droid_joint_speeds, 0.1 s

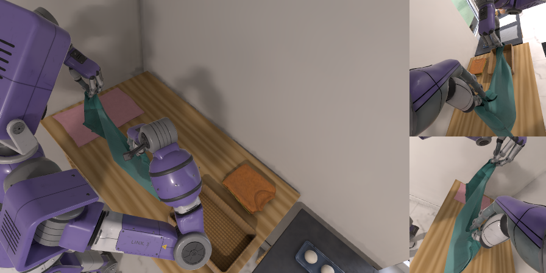R joints 74 50 -25 135 105 -95 2, 292 -118 1207, 0 0 -100, 21 98 0, 0, tips 18 48 121, 26 59 126, 5 55 126, -12 49 122. L joints 92 55 -28 134 108 -97 24, 290 134 1277, 0 0 -100, -54 84 0, 0, tips 13 -47 121, 24 -54 125, 3 -58 126, -12 -49 121. Torso joints 512. Base. Camera 43 -526 1888, 52 37 -77, 70 -70 13

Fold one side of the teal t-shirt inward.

[-0.23, 0.11, 0.06, 0.22, -0.05, 0.11, 0.01, 1.00, 0.000, 0.000, 0.000, 0.000, 0.000, 0.000, 0.000, 0.000, 0.000, 0.000, 0.000, 0.000, -0.20, 0.14, 0.07, 0.24, -0.01, 0.13, 0.03, 1.00, 0.000, 0.000, 0.000, 0.000, 0.000, 0.000, 0.000, 0.000, 0.000, 0.000, 0.000, 0.000, 0.000, 0.000, 0.000, 0.00]
